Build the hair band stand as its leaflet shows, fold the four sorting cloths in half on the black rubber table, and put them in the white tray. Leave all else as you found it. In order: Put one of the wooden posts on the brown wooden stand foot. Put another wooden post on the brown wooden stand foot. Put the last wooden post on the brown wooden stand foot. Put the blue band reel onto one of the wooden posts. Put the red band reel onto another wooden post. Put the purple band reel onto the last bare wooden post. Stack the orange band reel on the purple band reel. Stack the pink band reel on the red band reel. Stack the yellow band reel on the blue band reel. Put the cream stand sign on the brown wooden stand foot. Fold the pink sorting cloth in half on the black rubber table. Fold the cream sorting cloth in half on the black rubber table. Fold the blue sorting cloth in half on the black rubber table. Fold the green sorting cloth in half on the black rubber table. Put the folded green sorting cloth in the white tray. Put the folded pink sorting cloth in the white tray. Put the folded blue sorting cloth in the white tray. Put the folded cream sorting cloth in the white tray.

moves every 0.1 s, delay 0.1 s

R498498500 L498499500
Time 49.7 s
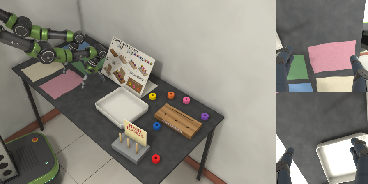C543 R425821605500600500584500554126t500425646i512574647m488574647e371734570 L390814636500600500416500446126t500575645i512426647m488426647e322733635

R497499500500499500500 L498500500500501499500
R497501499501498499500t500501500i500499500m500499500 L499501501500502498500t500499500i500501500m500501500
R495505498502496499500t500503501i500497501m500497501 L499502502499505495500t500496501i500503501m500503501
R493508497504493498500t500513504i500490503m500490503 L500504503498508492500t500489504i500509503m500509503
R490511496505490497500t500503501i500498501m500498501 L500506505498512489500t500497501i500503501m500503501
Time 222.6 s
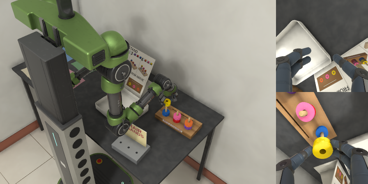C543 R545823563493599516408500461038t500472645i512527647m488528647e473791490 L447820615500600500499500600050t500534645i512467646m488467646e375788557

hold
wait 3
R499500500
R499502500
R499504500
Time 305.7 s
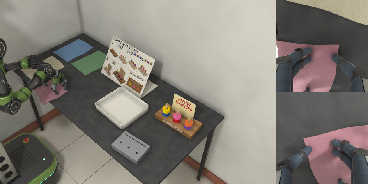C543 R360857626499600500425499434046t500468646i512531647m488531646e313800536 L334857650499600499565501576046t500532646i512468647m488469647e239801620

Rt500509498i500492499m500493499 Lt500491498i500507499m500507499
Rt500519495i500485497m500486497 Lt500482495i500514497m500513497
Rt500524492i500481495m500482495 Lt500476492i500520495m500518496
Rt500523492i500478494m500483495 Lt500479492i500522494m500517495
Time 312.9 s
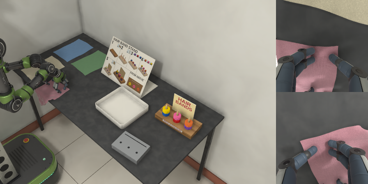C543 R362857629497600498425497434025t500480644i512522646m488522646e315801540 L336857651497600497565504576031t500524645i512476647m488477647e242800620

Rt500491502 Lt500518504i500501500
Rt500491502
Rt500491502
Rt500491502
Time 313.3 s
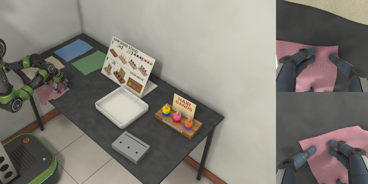C543 R362857629497600498425497434028t500478645i512523646m488522646e315801540 L336857651498600497565504576030t500524646i512477647m488477647e242800620

L501508502
Rt500491502 L501510502
L501511502
Rt500491502 Lt500511503i500503500m500502500
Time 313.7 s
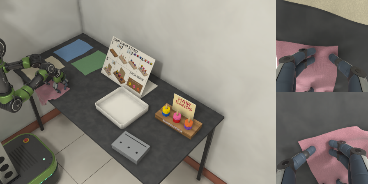C543 R362857629497600498425497434029t500476645i512523646m488522646e315801540 L336857651498600498565503576030t500524646i512477647m488477647e242800620

Rt500492502 Lt500498501i500506500m500505500
Lt500495500m500505500
Lt500494500i500506500m500505500
L498510499t500495500i500506499m500505500
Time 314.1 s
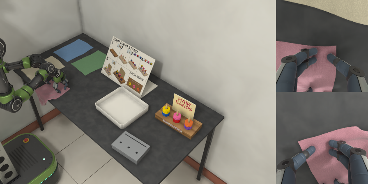C543 R362857629497600498425497434029t500476645i512523646m488522646e315801540 L337857652498600498565502576021t500520645i512481647m488481647e242800620

Lt500501500i500502499m500505500
Lm500505500
Lm500506500
Rt500491503 Li500501500m500506500
Li500501499m500502499
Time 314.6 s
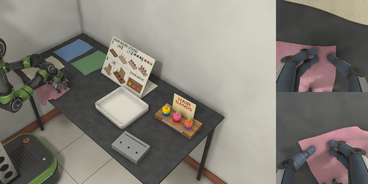C543 R362857629497600498425497434029t500477645i512523646m488522646e315801540 L337857652498600498565503576019t500520645i512481647m488486647e243800621

Lt500485494i500513495m500513494
Rt500490502 Lt500471486i500523490m500524488
Lt500465480i500528487m500527485
Lt500474485
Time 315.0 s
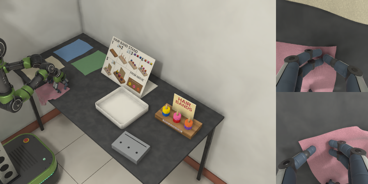C543 R362857629497600498425497434028t500477646i512523646m488522646e315801540 L336859652497600497565504576000t500505638i512494641m488500641e243800621

Lt500483490i500516493m500518491
Rt500489502 Lt500516510i500489507m500489507
Lt500512510i500493507m500493507
Lt500509508i500495506m500495506
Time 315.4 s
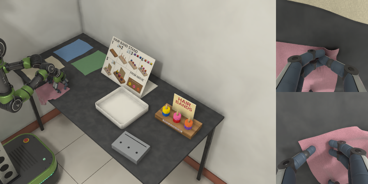C543 R362857629497600498425497434029t500477646i512523646m488522646e315801540 L336859652497600497565504576000t500503639i512497642m488500642e243800620

Lt500504505i500497504m500497504
R500500500500500500500 L500500500500500500500t500502504i500499503m500499503
Lt500501503i500500502m500500502
Rt500490501 Lt500500502i500501502
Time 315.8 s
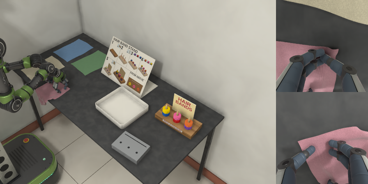C543 R362857629498600498425497434031t500474646i512523646m488522646e315801540 L336858652498600497565504576000t500504644i512497645m488500645e243800621

Lt500498502i500503501
Rt500494500 Lt500498499i500503499m500503499
Rt500496500 Lt500483490i500515492m500515492
Rt500498500 Lt500471479i500525485m500525484
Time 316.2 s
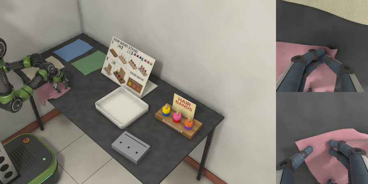C543 R362857629498600498425497434036t500470646i512523646m488522646e315801540 L337857652498600497565504576000t500503645i512497647m488500647e243800621

Rt500499500 Lt500468475i500529481m500529480
Rt500501500 L500503500i500528482m500528481
Rt500501500 Lt500475480i500524484m500523484
Rt500502500 Lt500482486i500516490m500515490
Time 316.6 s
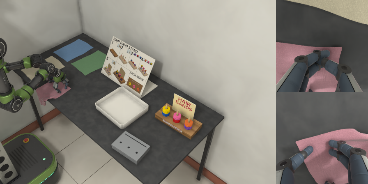C543 R362857629497600498425497434034t500471646i512523646m488522646e315801540 L337858652497600497565504576000t500490637i512509640m488511640e243800621

Rt500502500 Lm500515490
Rt500503500
Lt500515508i500487506m500485506
Rt500503500
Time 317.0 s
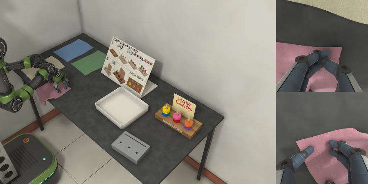C543 R363857629498600498425497434033t500473646i512523646m488522646e315801540 L337858652497600497565504576000t500491638i512509640m488511640e243800621

Rt500503500 Li500489506m500487506
Rt500504500 Lt500479482i500520487m500521487
hold
Lt500480483m500519487
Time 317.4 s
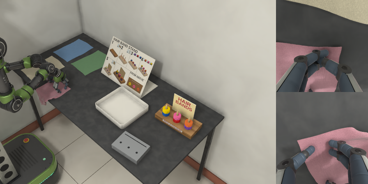C543 R363857629498600498425497434031t500475646i512523646m488522646e315801540 L337858652497600497565504576000t500491638i512508641m488510641e243800621

Lt500482485i500516489m500516489
hold
hold
Rt500502499 Lt500515508i500487506m500484506
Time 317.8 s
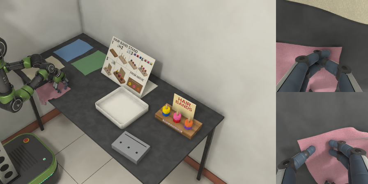C543 R363857629498600498425497434030t500476646i512523646m488522646e315801540 L337858652497600497565504576000t500490637i512509640m488512640e243800621

Lt500515509i500487507
Lt500492495i500507496m500505496
Lt500480484i500518488m500519488
Rt500499500 Lt500480483i500519487m500519488
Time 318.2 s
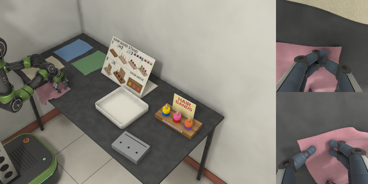C543 R362857629497600498425497434028t500478645i512523646m488522646e315801540 L337858652497600497565504576000t500491638i512506642m488508641e243800621

hold
Lt500482485
Lm500515490
Lt500516509i500487507m500484507
Rt500499500
Lt500490493i500509495m500509494
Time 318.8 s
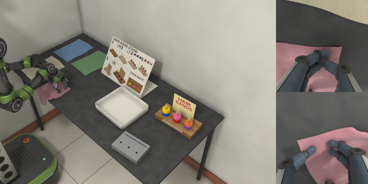C543 R362857629497600498425497434029t500477645i512523646m488522646e315801540 L337858652497600497565504576000t500491638i512508641m488510641e243800621

Rt500498500 Lt500479482i500519486m500520486
Lm500519487
Rt500498501 Lt500482485i500517488m500516489
Li500515490m500515491
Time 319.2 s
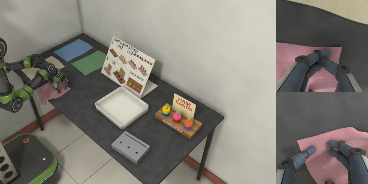C543 R362857629497600498425497434030t500476645i512523646m488522646e315801540 L337858652497600497565504576000t500490637i512509640m488511639e243800621

hold
Lt500516509i500487507m500484507
Lm500484506
hold
Lt500480482i500519487m500519486
Lm500520487
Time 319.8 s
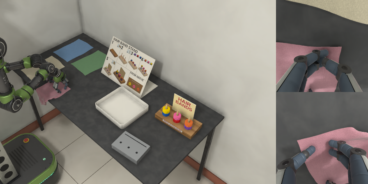C543 R362857629497600498425497434030t500476646i512523646m488522646e315801540 L337858652498600497565504576000t500493640i512505643m488507642e243800621

Lt500481484
Lt500483486i500515490m500515491
Li500515490m500514491
hold
Lt500516509i500487507m500484507
Lm500483506
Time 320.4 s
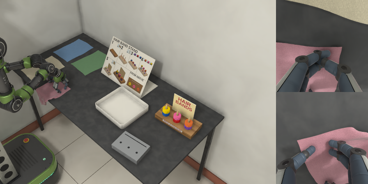C543 R362857629497600498425497434030t500476646i512523646m488522646e315801540 L337858652497600497565504576000t500490637i512509640m488511639e243800621

Lt500493496i500507497m500504497
Lt500481484i500518488m500518488
Lt500481483i500519487m500519488
Lt500482485m500516490
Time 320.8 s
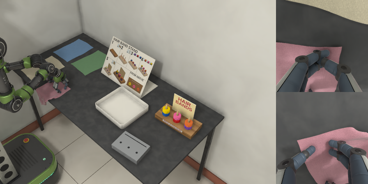C543 R362857629497600498425497434030t500476646i512523646m488522646e315801540 L337858652497600497565504576000t500490637i512509641m488511639e243800621

Li500515489
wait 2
Lt500516509i500486507m500484507
hold
Lt500515508m500485506
Lt500481484i500518488m500518487
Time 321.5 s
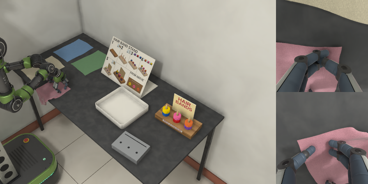C543 R362857629497600498425497434030t500476646i512523646m488522646e315801540 L337858652498600497565504576000t500492639i512506642m488507642e243800621

Rt500498500 Lt500480483i500520487m500520487
Li500519487m500518488
Li500515490m500515491
R500500500 Lm500514491
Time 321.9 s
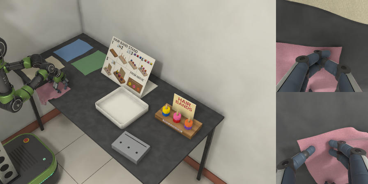C543 R362857629497600498425497434030t500476645i512523646m488522646e315801540 L337858652497600497565504576000t500489637i512510640m488512639e243800621

Li500514490
Lt500516509i500486507m500484507
Lt500517509m500483506
Lt500515508i500488506m500485506
Lt500485488i500515491m500515491
Lt500480483i500519487m500520488
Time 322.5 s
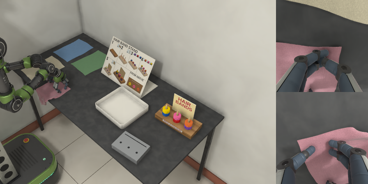C543 R363857629497600498425497434030t500476645i512523646m488522646e315801540 L337858652498600497565504576000t500492639i512506643m488507641e243800621

R499499500m500501500 L499499500
R499497500 L500497500m500515490
R499495500t500498501 L500494500i500514490
R500494499m500501500 L500491499m500514491
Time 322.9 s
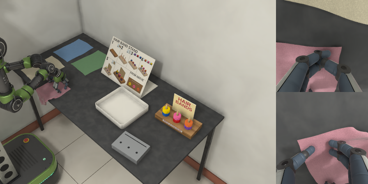C543 R362857629497600498425497434031t500475645i512523646m488523646e315801540 L337858652497600497565504576000t500490637i512510640m488512639e243800621

R500494499t500499500i500502500m500502500 L499490499t500486489i500511493m500511493
R500495499 L499492499t500499499i500499500m500498499
R499497500t500499499i500502500m500502500 L499495499t500516507i500486506m500483504
Rm500502500 L499497499t500525509i500479507m500475506
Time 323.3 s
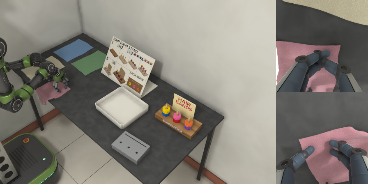C543 R363855629497600498425497434034t500474646i512525646m488525647e315801540 L337856652498600497565504576000t500491638i512508641m488510640e243800621

R499499501t500498500i500502500m500502500 L499498499t500521508i500483506m500479506
R500499501m500502500 Lt500526508i500479506m500477507
Rt500498500i500503500m500502500 L498499499t500523508i500482507m500480507
R500499501m500502500 Lt500527508i500477507m500476507
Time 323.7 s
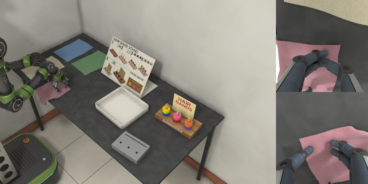C543 R363855629497600498425497434038t500472645i512527646m488527647e315801540 L337855652497600497565504576000t500495638i512505641m488503640e243800621

Rt500498500i500503500m500503500 L499499498t500523508i500480507m500480507
Rt500498500m500502500 L499499498t500529508i500474508m500475507
Rt500497500i500502500m500502500 Lt500525508i500477508m500478507
R500500501t500498500 Lt500530508i500473509m500472508
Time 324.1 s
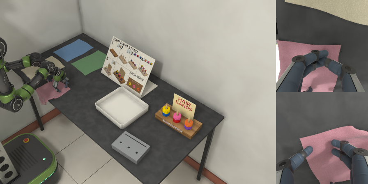C543 R363855630497600498425497434042t500470645i512530646m488529647e315801540 L336855651497600497565504576000t500498638i512505640m488499640e242800620

Rt500498500i500502500m500502500 Lt500520506i500478508m500487504
R500499501m500502500 L499499499t500514501i500484501m500489501
Rt500498500i500503500m500503500 Lt500506500i500491499m500495500
Rt500498500i500502500 L498499499t500507500i500491499m500493500
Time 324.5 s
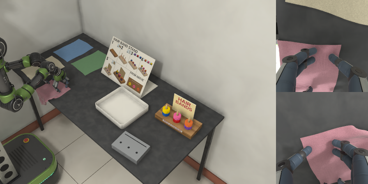C543 R363855630497600498425497434046t500468645i512531646m488531647e315801541 L336855651497600497565504576032t500526645i512478649m488476647e242800620

R500499501t500497500i500503500m500503500 Lt500505500i500494499m500495500
Ri500502500m500502500 Lt500505500i500494499m500494500
Rt500497500i500503500m500503500 L499500498501500499500t500506500i500493499m500494500
Ri500502500m500502500 Li500495500
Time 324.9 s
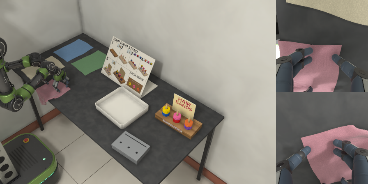C543 R363855630497600498425497434052t500465645i512534646m488534647e316801541 L336855651497600497565504576045t500532645i512470647m488469647e242800620

R500500501i500502500m500502500 L499500498t500505500i500495500m500495500
R500501500 L499500499t500503500
R499503500 L499502499m500498500
R499505500 L499504500
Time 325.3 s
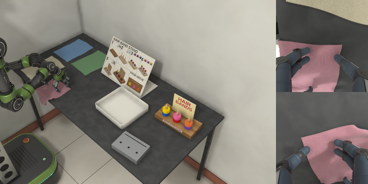C543 R363855631497600498425497434055t500464645i512536646m488536647e316801542 L336855651498600498565503576055t500537645i512465647m488464647e241800620

R499506500 L499507500
R499507500 L499508500
R499507499 L499508499
R500506499 L499506499
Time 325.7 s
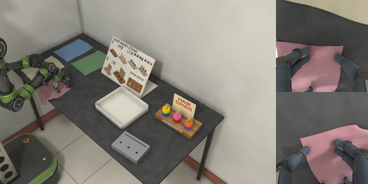C543 R363857631497600498425497434055t500464645i512536646m488536647e316801542 L336857651498600498565503576056t500537645i512464647m488464647e241800620

R499506499 L499505499
Rt500499501 Lt500500501
Rt500498501
hold
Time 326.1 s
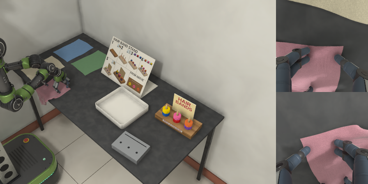C543 R363857631499600499425498434054t500464645i512536646m488536647e316800541 L336857651499600499565502576056t500537645i512464647m488464647e241800620

hold
R500505499t500502500i500498500m500498500 L500505500t500497500i500503499m500503500
R500505500t500508499i500494499m500493499 Lt500489498i500509498m500509499
R501505500t500518496i500486497m500486497 L501505501t500478494i500518496m500517496
R501505500t500529492i500478495m500478495 L500505501498500502500t500467488i500526493m500525493
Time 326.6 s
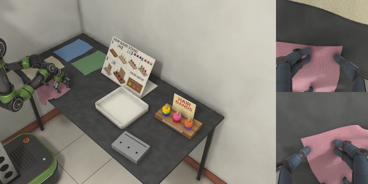C543 R364858631499600499425499434049t500466644i512533646m488532646e316801541 L336857651499600499565501576048t500534645i512468646m488469646e241800620

R500504499t500532489i500477494m500477494 L499504500t500468488i500523493m500523493
R501502500t500518494i500484497m500480496 L500501501t500481493i500516496m500515496
R502501502t500504501i500493500m500488499 L502500501t500499502i500503501m500502501
R502500502t500497504i500499502m500497501 L502500502t500515509i500490505m500491505
